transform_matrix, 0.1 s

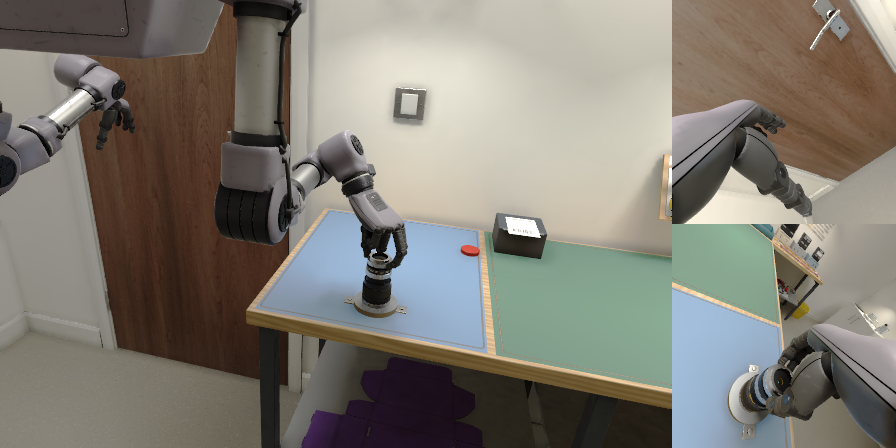R 251 -373 115, -3 1 -100, -45 -89 1, 45, tips 15 15 124, 23 75 125, 5 75 125, -12 43 56, -28 40 51. L 419 353 252, 17 30 -94, -98 -2 -18, 96, tips 15 12 123, 26 -105 124, 5 -106 125, -16 -106 122, -40 -102 103. Base. Camera -574 -470 544, 89 21 -40, 25 -97 5
right matrix: 0.894 -0.447 -0.027 0.251 -0.447 -0.895 0.006 -0.373 -0.027 0.007 -1.000 0.115; gripper: 0.045; thumb: 0.015 0.015 0.124; index: 0.023 0.075 0.125; middle: 0.005 0.075 0.125; ring: -0.012 0.043 0.056; little: -0.028 0.040 0.051
left matrix: 0.071 -0.983 0.167 0.419 -0.954 -0.018 0.298 0.353 -0.290 -0.181 -0.940 0.252; gripper: 0.096; thumb: 0.015 0.012 0.123; index: 0.026 -0.105 0.124; middle: 0.005 -0.106 0.125; ring: -0.016 -0.106 0.122; little: -0.040 -0.102 0.103
base: 0.000 0.000 0.000

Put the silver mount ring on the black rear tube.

right matrix: 0.968 -0.251 -0.015 0.250 -0.251 -0.968 -0.001 -0.372 -0.014 0.004 -1.000 0.114; gripper: 0.046
left matrix: 0.071 -0.983 0.167 0.419 -0.954 -0.018 0.298 0.353 -0.290 -0.180 -0.940 0.252
